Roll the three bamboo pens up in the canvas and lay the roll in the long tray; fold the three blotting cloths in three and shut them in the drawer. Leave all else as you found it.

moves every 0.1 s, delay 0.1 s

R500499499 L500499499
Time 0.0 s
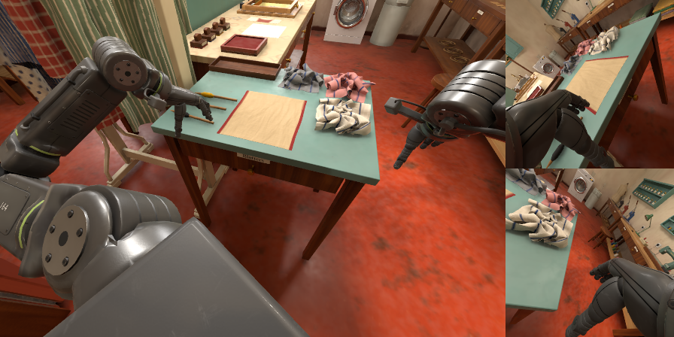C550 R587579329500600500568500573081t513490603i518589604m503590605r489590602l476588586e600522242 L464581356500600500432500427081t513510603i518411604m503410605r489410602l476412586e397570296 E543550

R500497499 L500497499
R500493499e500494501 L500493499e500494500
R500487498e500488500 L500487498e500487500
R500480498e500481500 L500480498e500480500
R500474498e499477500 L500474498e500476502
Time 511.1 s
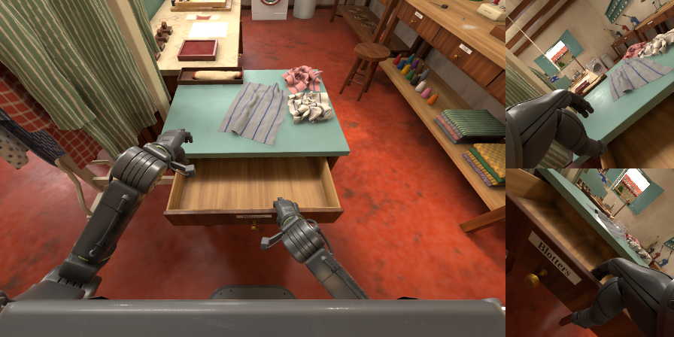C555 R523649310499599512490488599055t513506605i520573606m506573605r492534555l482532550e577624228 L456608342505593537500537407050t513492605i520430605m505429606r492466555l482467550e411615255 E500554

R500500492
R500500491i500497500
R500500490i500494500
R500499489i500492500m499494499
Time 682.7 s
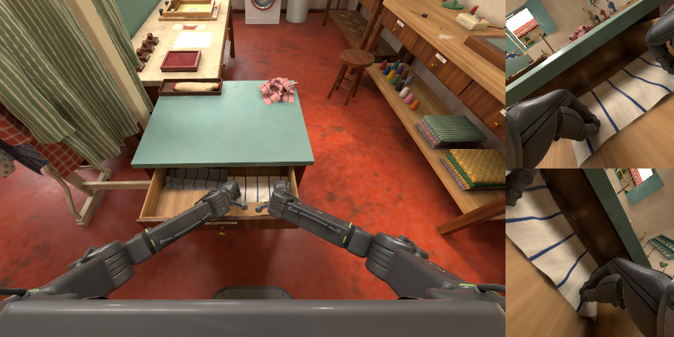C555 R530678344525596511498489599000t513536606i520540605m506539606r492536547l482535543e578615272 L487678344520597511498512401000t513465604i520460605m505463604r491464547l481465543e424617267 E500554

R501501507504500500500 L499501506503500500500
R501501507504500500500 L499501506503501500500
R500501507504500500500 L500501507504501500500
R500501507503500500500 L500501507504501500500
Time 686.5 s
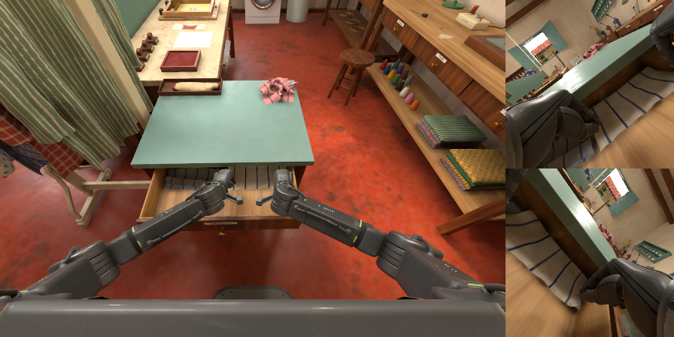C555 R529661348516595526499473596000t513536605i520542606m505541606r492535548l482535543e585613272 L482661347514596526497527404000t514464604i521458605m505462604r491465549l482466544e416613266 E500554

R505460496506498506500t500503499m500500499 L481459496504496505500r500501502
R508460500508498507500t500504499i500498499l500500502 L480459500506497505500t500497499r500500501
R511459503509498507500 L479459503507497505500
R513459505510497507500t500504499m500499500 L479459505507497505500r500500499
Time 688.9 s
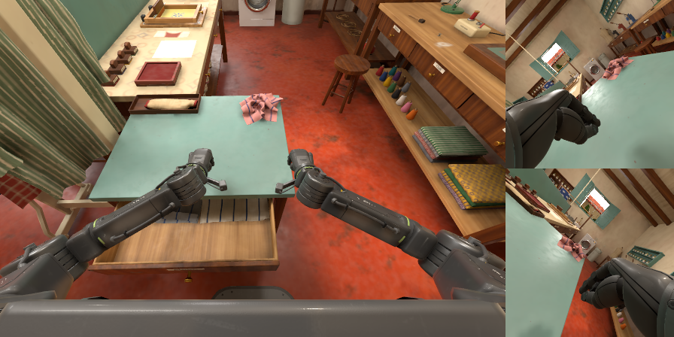C555 R534632348499591542499458591000t513537604i521542605m504541604r492534551l482534546e598604266 L467632347500593537501537407000t512465603i520460605m504460604r491466551l482466546e402605263 E500554

B519487500
hold
Rt500503499i499498499
hold
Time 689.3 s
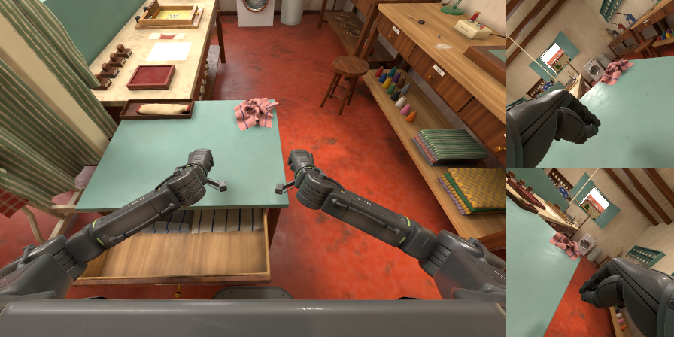C555 R534632348499591542499458591000t513537604i521542606m504541604r492534551l482534546e600604268 L466632347499593537501537407000t512465603i520460605m504460604r491466551l482466546e403605265 E500554

Rm501500500r500500501
Rl500500501
hold
Rt500503498i500501500
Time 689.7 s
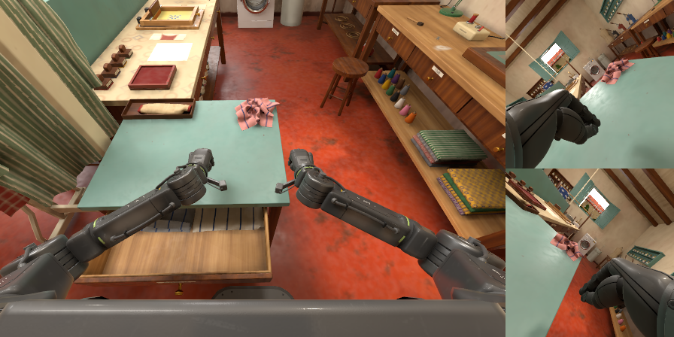C555 R535632349499591542499458591000t513536604i520540605m505541605r492534552l482534547e600604269 L467632348500593537501537407000t512465603i520460605m504460604r491466551l482466546e404605266 E500554

Lm501500500
hold
Rt500505498
Rr500500499l501500499
Li500499500
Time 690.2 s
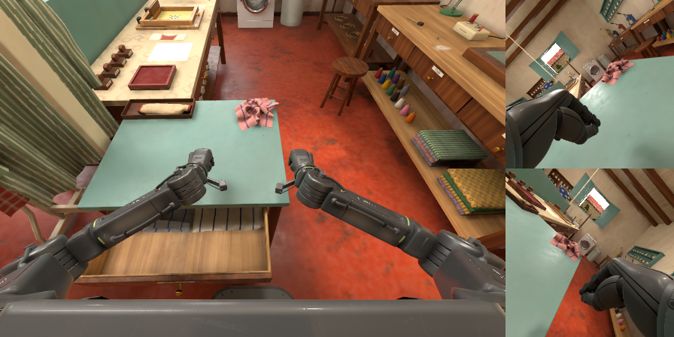C555 R535632349499591542499458591000t512535604i520540605m505541605r492534552l482534547e600604269 L467632348500593538501538407000t513465603i521460605m505460604r491466551l482466546e404605266 E500554

Rt500504499m499499500
R499496504501499500500 L502496504501501500500
R498491511i501501500 L504491511502502500500
R497485521503497500500t500504498 L508485521503504500500
R496479530504496500500 L512480528505505499500
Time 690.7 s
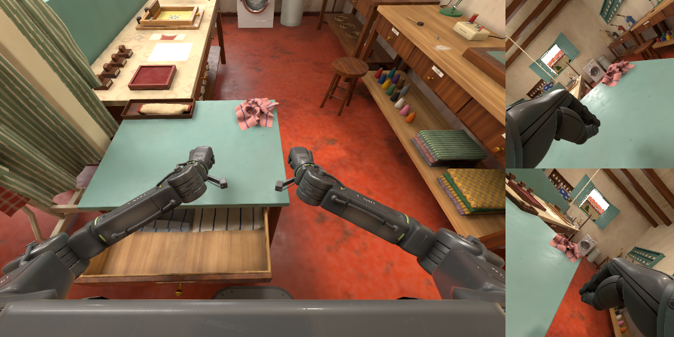C555 R534631350499590543498457590000t512535604i520540605m504541605r492534551l482534546e600604270 L467631349500592538500538408000t513465603i520460605m505460604r491466551l482466546e405605268 E500554

R496476535504495501500 L514476533505506499500
R495474537504495501500 L515474535506506499500
R495474537504495501500 L515473536506507500500m499500500
R495474537505494500500e493485524 L514474536506507499500e512488526
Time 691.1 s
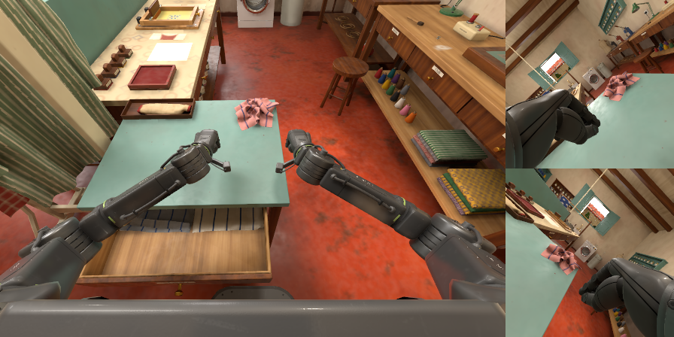C555 R532622363496588547493453588000t512535603i520540605m504541605r492534551l482534546e598601276 L472622362504590544494544410000t513465603i520460605m505460604r491466551l482466546e409604275 E500554

R495473537505494500500 L514474536506507499500e512487526
R496473537505495501500 L514474536506507499500t500498499e513486525
R496474537505495501500 L515473535507506499500e515487525
R495474537505495501500 L514473535507506499500
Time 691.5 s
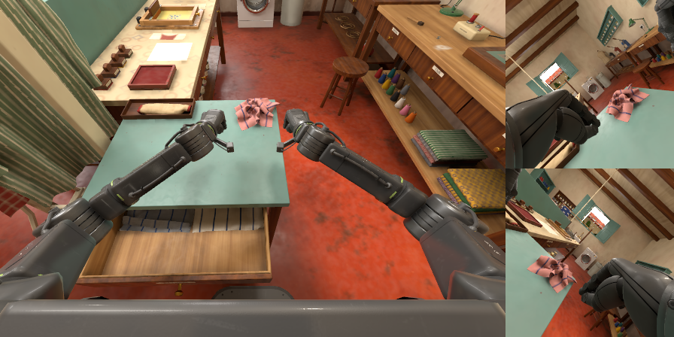C555 R531614376492586551488449585000t512535603i520540605m504541605r492534551l482534546e595596284 L478614375508587549487550414000t512465603i520460605m504460604r491466551l482466546e413600283 E500554

R496476533504495500500 L513476531506506500500
R496480527504496500500 L510481526505505500500m501500500
R498486517 L507487517
hold
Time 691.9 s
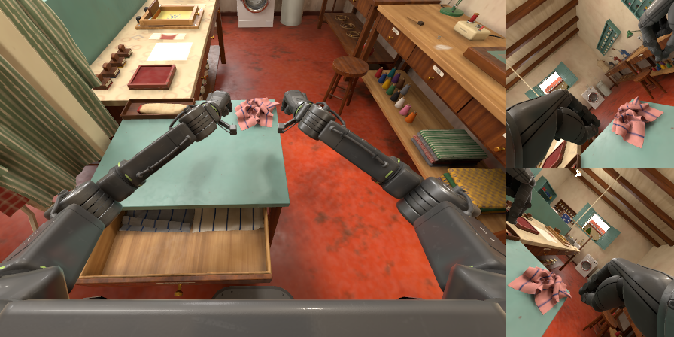C555 R529606388489583554483445582000t512535603i520540605m504541605r492534551l482534546e592591291 L482606386512583554482555419000t512465603i520460605m504460604r491466551l482466546e418595291 E500554

hold
hold
R499499499
hold
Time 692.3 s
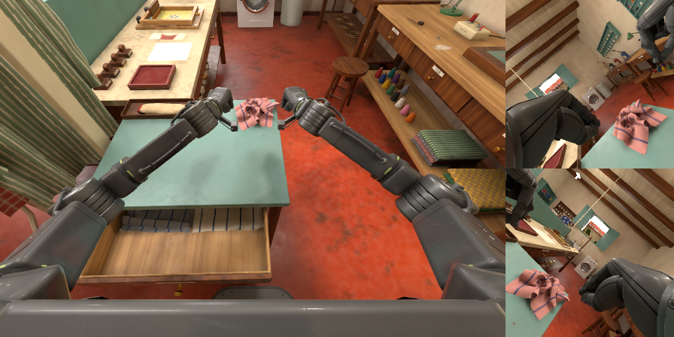C555 R529605389489583555483444581000t512535603i520540605m504541605r492534551l482534546e591590292 L483605387512583555481556419000t513466603i520460605m505460604r491466551l482466546e419594292 E500554

hold
Rm501500500
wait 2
R500500498 L499500499
R500504498e500503501 L499504499e500504501
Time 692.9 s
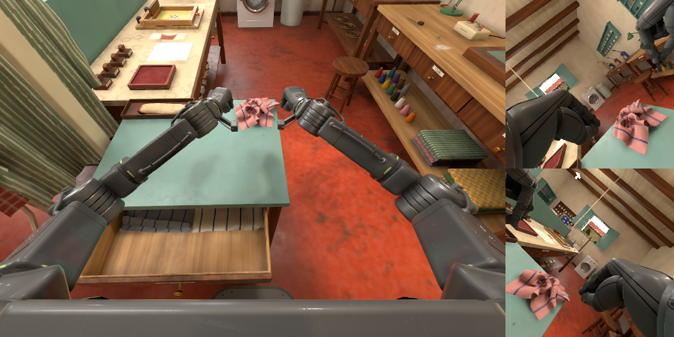C555 R529605389489583555483444581000t512535603i520540605m505541605r492534551l482534546e591590292 L483605387512583555481556419000t513466603i520460605m505460604r491466551l482466546e419594292 E500554

R500512499e500511501 L500512499e500511501
R499520499e499520501 L500520499e500520501
R499528499e498527500 L500528499e501527500
R499532499e498530499 L500532499e502530499
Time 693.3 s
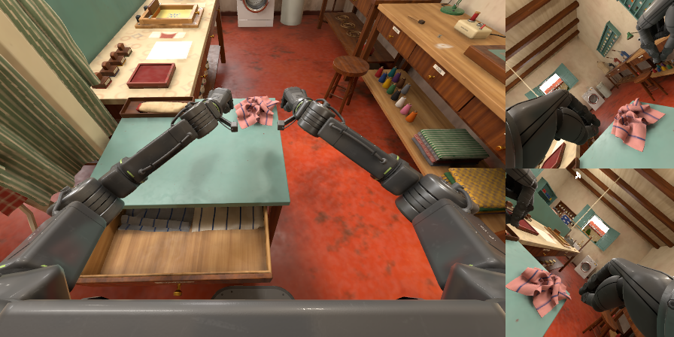C555 R529605389489583555483444581000t512535603i520540605m505541605r492534551l482534546e591591292 L482605387512583555481556419000t513465603i520460605m505460604r491466551l482466546e419595292 E500554

R500530499e498529500 L500530499e501529499
R500528499e499528500 L500528499e501528500
R500526499e499527501 L500526499e501527500
R500526499t500503499m499500500e499527501 L500526499e501527500
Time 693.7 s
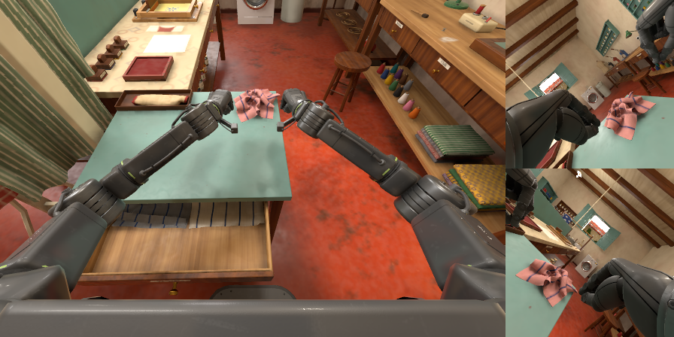C555 R529607389489583555483444581000t512535603i521540605m505541605r492534551l482534546e590592292 L482607387512583555481556419000t513465603i520460605m505460604r491466551l482466546e419596292 E500554

R500526499e499526500 L500526499e501526500
R500525499e499525500 L500525499e500525500
R500523499e499524501 L500523499e500524501
R500518499e500522502 L500518499e499522502
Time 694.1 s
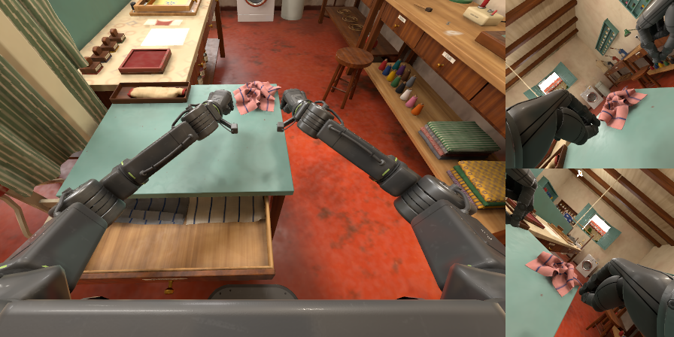C555 R529607389489583555483444581000t512535603i521541605m504541605r492534551l482534546e590592292 L482607387512583555482556419000t513465603i520459605m505460604r491466551l482466546e419596292 E500554

R500511499e501515502 L500510499e499515502
Rm501499500e500507502 Le500507502
hold
R500499498
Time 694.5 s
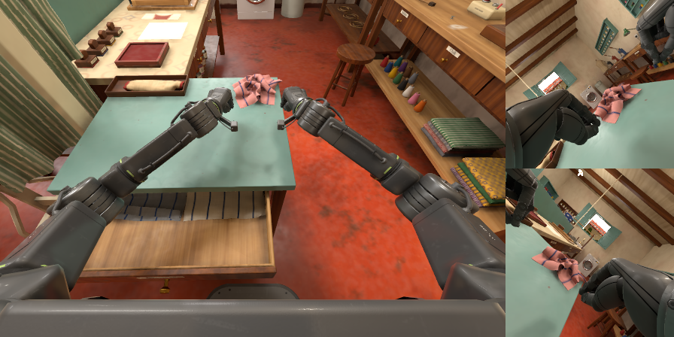C555 R529605389489583555483444581000t512535603i521541605m504541605r492534551l482534546e591590292 L482605387512583555482556419000t513465603i520459605m505460604r491466551l482466546e419594292 E500554

hold
Rm500499499
R500500500
R497500508500499500500 L504501507501501500500
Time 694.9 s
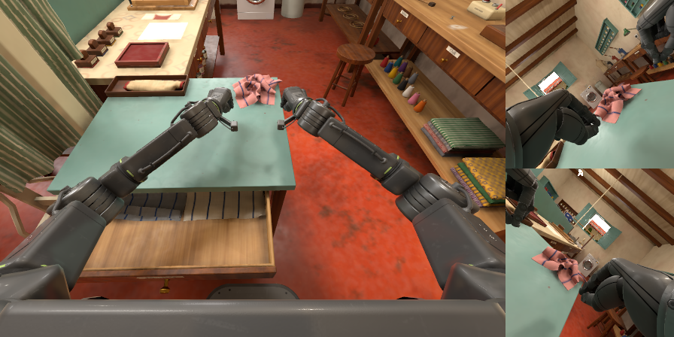C555 R529605389489583555483444581000t513535603i521541605m505541605r492534551l482534546e591590292 L482605387512583555482556419000t513465603i520459605m505460604r491466551l482466546e419594292 E500554

R494501520501498501500 L508502517501502499500i500500499
R490503534502497501500 L514504530502504499500
R488507544503497501500 L518505539502505499500
R486507547503496501500 L519507542503505499500
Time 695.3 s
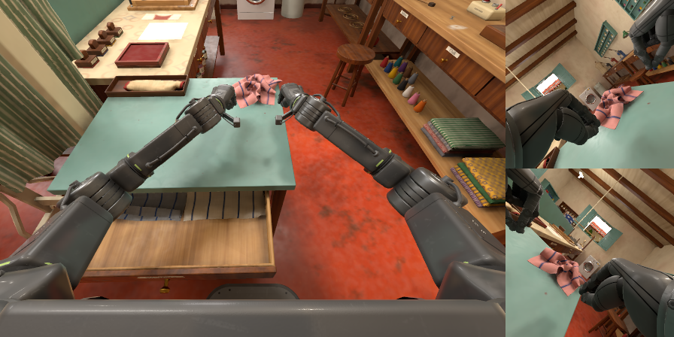C555 R526606397487582555482443580000t513535603i521541605m505541605r492534551l482534546e587589296 L486606394514582555480557420000t513466603i520460605m505460604r491466551l482466546e423593295 E500554

R487508544503496501500i499500500 L518507540504505499500
R489508536504496501500 L514508533504505499500
R492508528504496501500 L511508526503505499500i500499500
R494509521 L507509520503504499500
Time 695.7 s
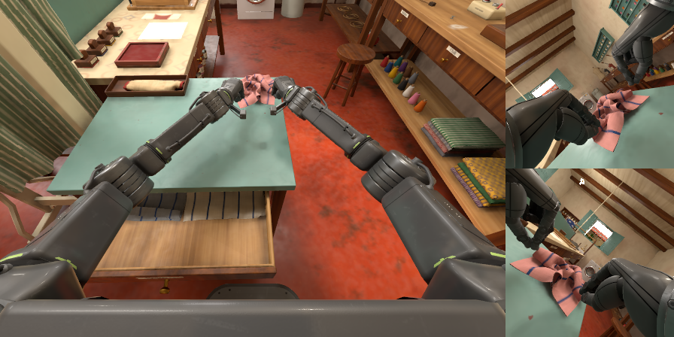C555 R522609411483580557479441578000t513535603i520541605m505541605r492534551l482534546e574585303 L491609406518580557476560423000t513466603i520460605m505460604r491466551l482466546e435588302 E500554

R497509516 L504509515
R498511511 L502510511
R498511507 L501511508
R498510504 L501510505
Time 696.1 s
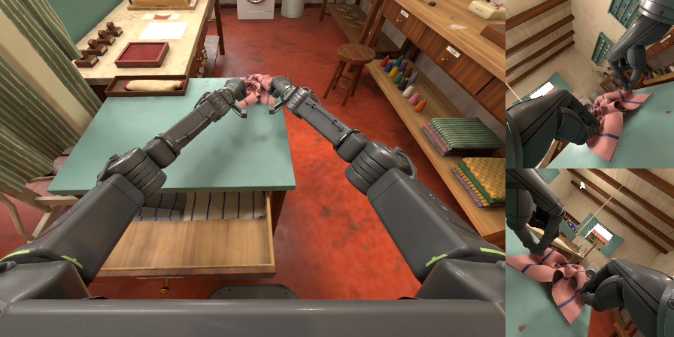C555 R521613418481579558477439576000t513535603i520542605m505541605r492534551l482534546e565581306 L493613413521579558474562426000t513466603i520460605m505460604r491466551l482466546e442585305 E500554

R499508501 L501509502
R500505500m499500500
Ri500499499 Lt499498499
R500500498
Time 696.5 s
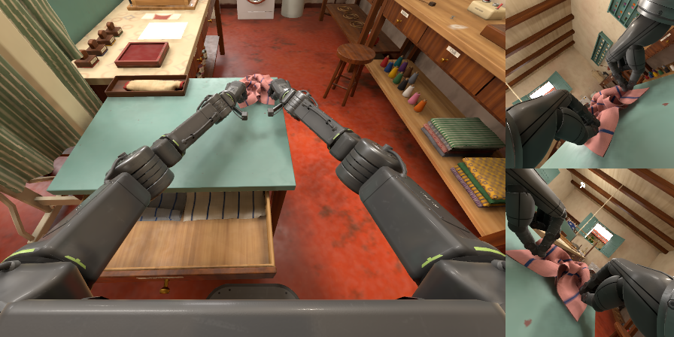C555 R520616419481579559477439576000t512535603i520542605m504541605r492534551l482534546e560581307 L493616415521579558474562426000t513466603i520460605m505460604r491466551l482466546e446584305 E500554

Rm500499500 L500499498
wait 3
R500499497
R501499496t501503498
L500499497
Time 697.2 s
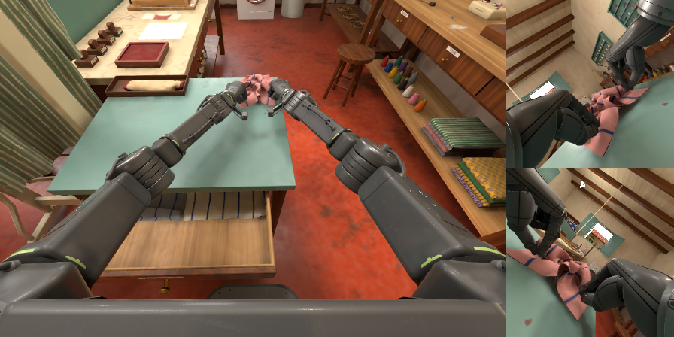C555 R520616419482579559477439576000t512535603i520540605m504541605r492534551l482534546e559581307 L493616415521579558474562426000t512466603i520460605m505460604r491466551l482466546e446585305 E500554

hold
hold
R499498497
Rm501499499
R499499497
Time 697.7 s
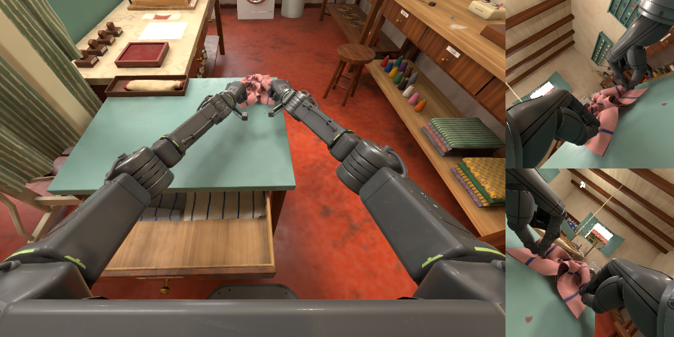C555 R521616419482579559477439576000t512535603i520540605m504541605r492534551l482534546e560581307 L493616415521579558474562426000t512466603i520460605m505460604r491466551l482466546e446585305 E500554

R499501498 L500501499500499500500
R499503498501500499500 L500503499
R499504498 L500505500
R500504498i501501500 L500504499
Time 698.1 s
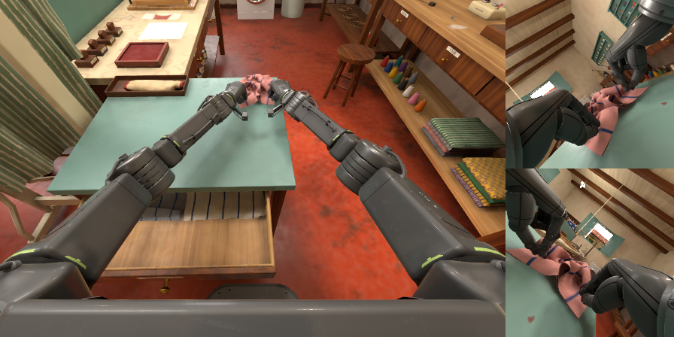C555 R520616419482579559477438575000t512534603i520540605m505541605r492534551l482534546e559581307 L493617415520579558474562426000t512466603i520460605m505460604r491466551l482466546e447585305 E500554

L500502499t500496499i500502499m500503500
Rt500503499 Lt501492498i499504498m500505499r500499499
Ri500502500 Lt501490497i499505498r500499498l500499498
Lm499504498
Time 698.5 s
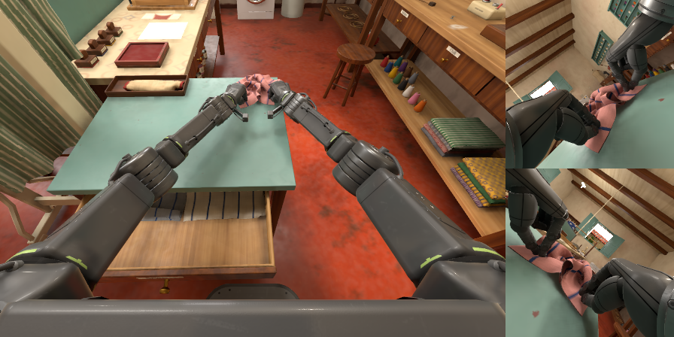C555 R520618419482579559477438575000t512534603i520539605m505541605r492534551l482534546e558582307 L493618415520579558474562426000t512466603i520462604m505461605r491465551l482466546e448585305 E500554

Lt501490497m499504498r500499498
Lt501490497r500499498l500499498
L500500499
R500500498
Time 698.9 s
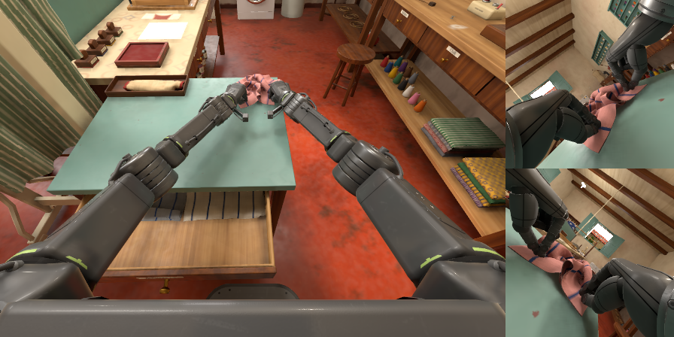C555 R520618419482579559477438575000t512534603i520540605m505541605r492534551l482534546e558582307 L493618415520579558474562426000t512464603i521462604m504462605r491464548l481465544e448585305 E500554

L500501499t501490497i497504498r500500499
R499500498
R499500498 L500501499
hold
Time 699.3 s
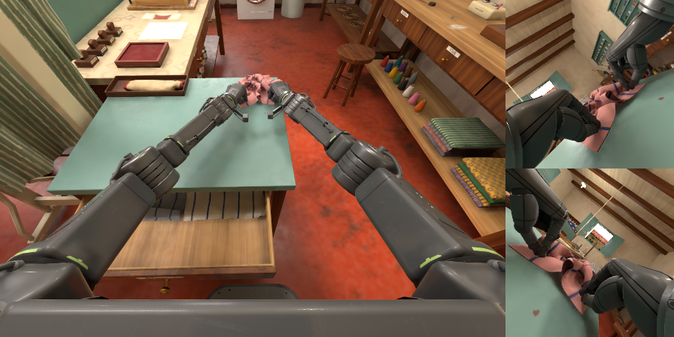C555 R520618419482579559477438575000t512534603i520540605m505541605r492534551l482534546e558582307 L493619416520579558474562426000t512464604i520462604m504462605r492464547l481465543e449585305 E500554

L500501499
Rt500509498i500498499m499494499 L501501499
Rt501513497i499496498m499492498r500501498l500501499 L501501500
Rt501513497r500500498l500500498
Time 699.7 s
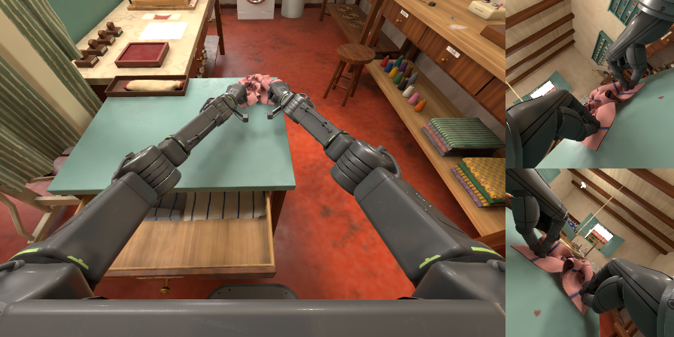C555 R520618419482579559477438575000t512534603i520539605m505540605r492534551l482534546e557581307 L494619416520579558474562426000t512464604i520462604m504461605r492464547l481465543e450584306 E500554

R500500498t501513497r500500498l500500498 L500501499
Rt501513496r500501498l500500498
Rr500501498 L500501498
Rt501513496i498496499l500501499
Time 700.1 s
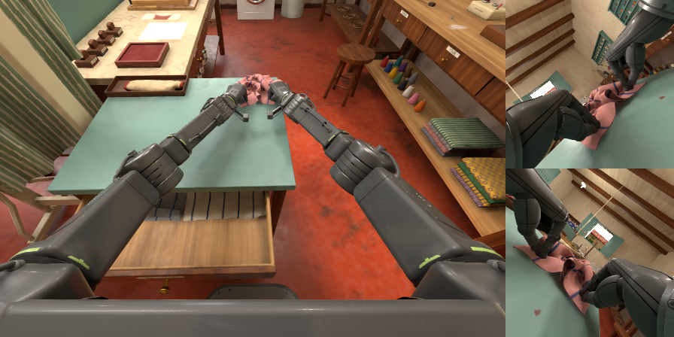C555 R520618420482579559477438575000t512537604i520539604m505539606r492535549l482534544e557581307 L494619417520579558474562426000t512463604i520462604m504461605r492464547l481465543e451583306 E500554

Rr499501499l500501499
hold
Rt501513496
Ri498493497
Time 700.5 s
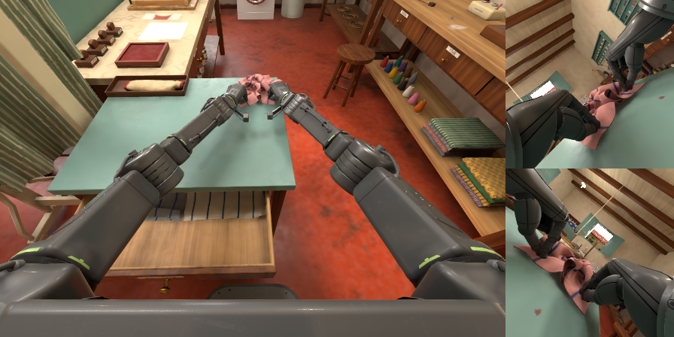C555 R520619420482579559477438575000t513538605i520541605m505539606r491536547l482535543e556581307 L494619417520579558474562426000t512463604i520462604m504461605r492464547l481465543e451583306 E500554

hold
hold
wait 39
R499499497 L498501496499500500500
R499499495499500500500 L496501494
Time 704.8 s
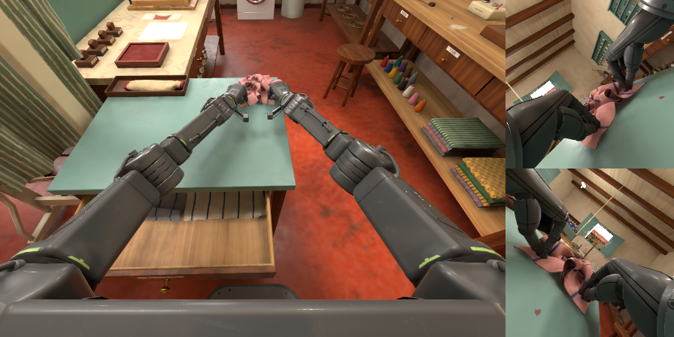C555 R520618420482579559477438575000t513539605i521541605m505539606r491536547l482535543e557581307 L494619417520579558474562426000t512463604i520461604m504461605r492464547l481465543e451583306 E500554

R500499493 L494501491
R500499491 L492500489499500501500
R500500489499500500500 L491500488498499501500
R500500489498501500500 L490501487
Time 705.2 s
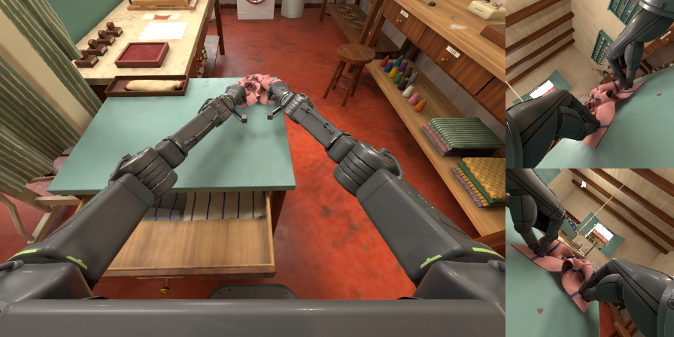C555 R520618418482579558477439576000t513539605i521541605m505539606r491536547l482535543e559583306 L492619415520579558474561425000t512462603i520461605m504461605r492464547l481465543e447586305 E500554

R500500489 L491501487498500501500
R500499489498501499500 L490501487
R500499488498501499500 L490501487498500501500
R499499488 L490501487498500500500
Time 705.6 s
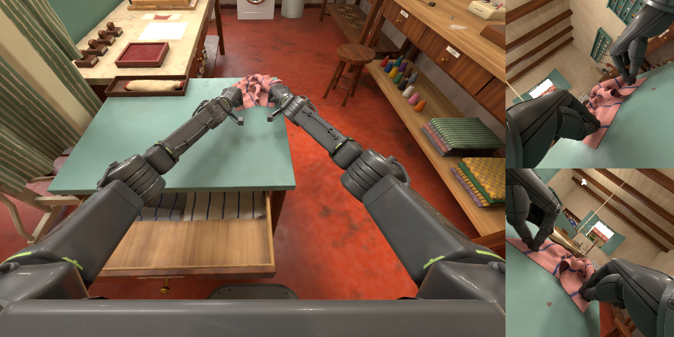C555 R520619415483580557477440577000t513539605i521541605m505539606r491536547l482535543e564586305 L489619411519581556474559424000t512462603i520461605m504461605r492464547l481465543e440588303 E500554

R499499487498500500500 L490500486498500500500
R499499487498500500500 L489500486498500500500
R499500487498500499500 L489500486497499501500
R499500486498500499500 L489500486
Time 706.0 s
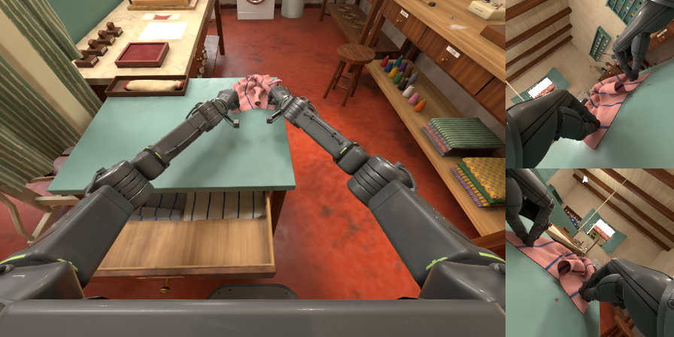C555 R520618412484582556478442578000t513539605i521541605m505539606r491536547l482535543e568588303 L486619407519582555474558423000t512462603i520461605m504461605r492464547l481465543e433590300 E500554

R499499486498500499500 L489501486498499501500
R499499486498500500500 L489501486498500501500
R498499485498500500500 L489500486498500501500
R498500485498500500500 L489500486498500501500
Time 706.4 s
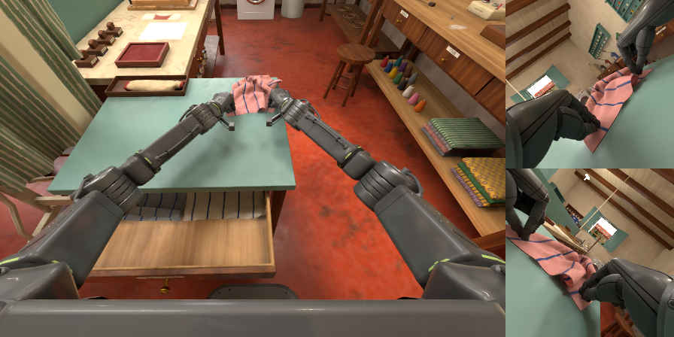C555 R520619407485583554477444580000t513539605i521541605m505539606r491536547l482535543e571590301 L482619403517583553474555421000t512462603i520461605m504461605r492464547l481465543e428592298 E500554

R497500485498500499500 L489500485498500500500
R497499484498500499500 L489500485498499500500
R497499484498500499500 L488500485498499500500
R497499483498500500500 L488501485498499501500
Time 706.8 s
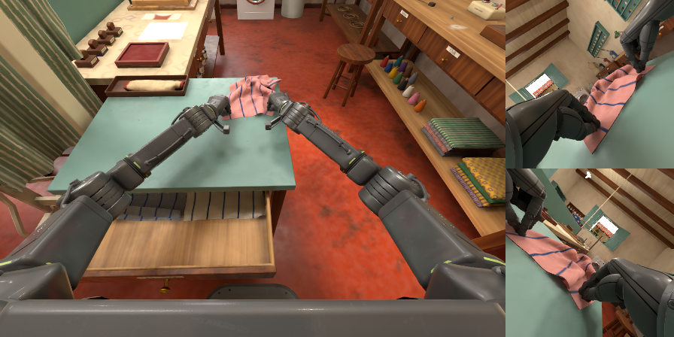C555 R519619402486585551477447581000t513539605i521541605m505539606r491536547l482535543e574592299 L478619397516585551474553419000t512462603i520461605m504461605r492464547l481465543e422593295 E500554

R497500483498500500500 L487501485498500501500
R497499482498501500500 L487500485497500501500
R497499482498501499500 L487500485
R496500482498500499500 L487501485497499500500
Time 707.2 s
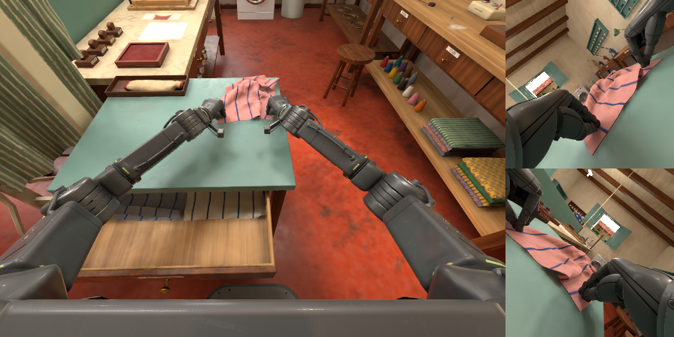C555 R518618396486586549477449583000t513539605i521541605m505539606r491536547l482535543e577594296 L474619393515586549474551418000t512462603i520461605m504461605r492464547l481465543e416593292 E500554

R495500481498500499500e507501496 L488501484
R496500481498500500500e507501496 L487501484498499501500
R496499480498500500500 L487501483498500501500
R496499481498500500500 L487501484498500501500
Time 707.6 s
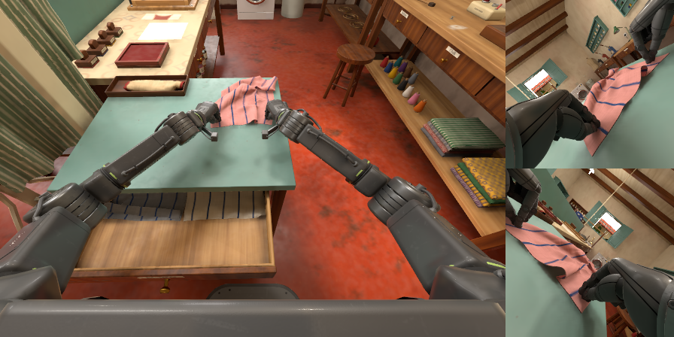C555 R517619390487587548477451584000t513539605i521541605m505539606r491536547l482535543e580596294 L470619388515587547475549417000t512462603i520461605m504460605r492464547l481465543e411593288 E500554

R496499483498500499500 L489501485498500500500e485494493
R497500486 L491501488e489495495
R498500491 L494501493e493497497
hold
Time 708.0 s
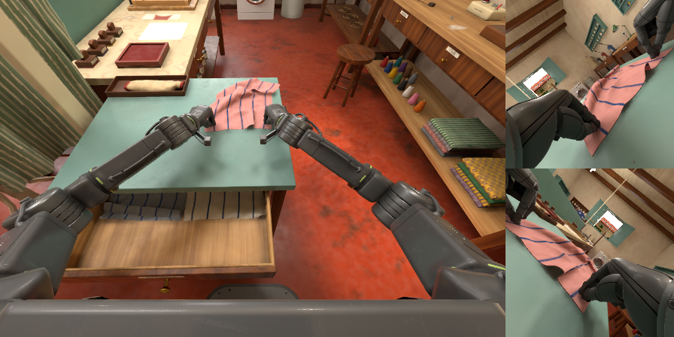C555 R515618384488588546477453585000t513539605i521541605m505539606r491536547l482535543e582597292 L466619383514588545474547416000t512462603i520461605m504460606r492464547l481465543e406591285 E500554

hold
L500501499
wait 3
R500500500
R500500501
hold
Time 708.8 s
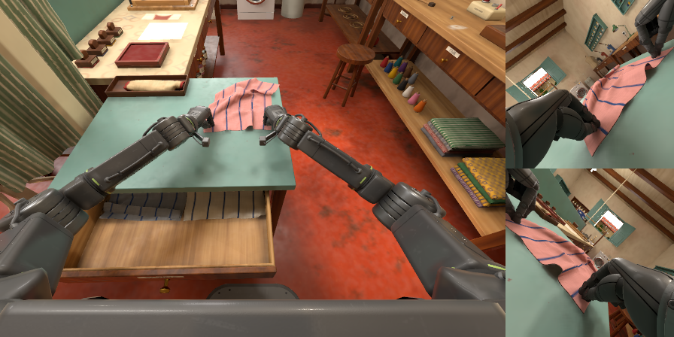C555 R515618383488588545477453585000t513539605i521541605m505539606r491536547l482535543e582597292 L465619382514588545474547416000t512462603i520461605m504460606r492464547l481465543e405591284 E500554

hold
hold
hold
hold
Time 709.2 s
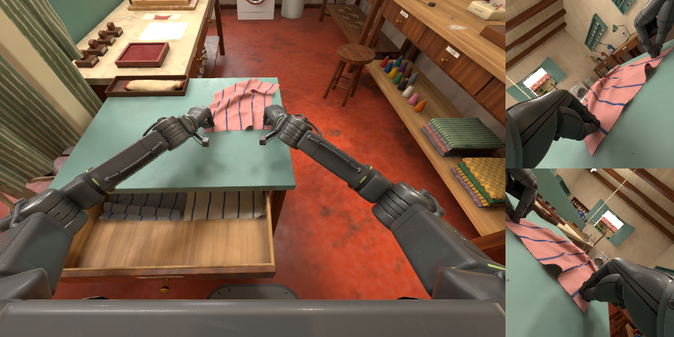C555 R515618383488588545477453585000t513539605i521541605m505539606r491536547l482535543e582597292 L465619382514588545474547416000t512462603i520461605m504460606r492464547l481465543e405591284 E500554

hold
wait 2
R501500497 L500501498499499501500
R503500495500501500500 L501501496
R505500493 L502501494499498500500
